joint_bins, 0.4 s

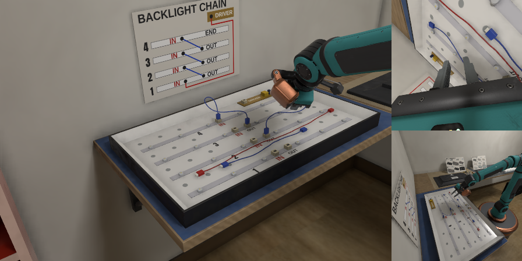R joints 36 -5 117 -24 32 -44, 563 -429 102, 36 -53 -76, -28 72 -64, 28. Camera 276 534 554, 49 -72 -48, -84 -53 -7

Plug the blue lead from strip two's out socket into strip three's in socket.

130 138 119 101 141 95 64
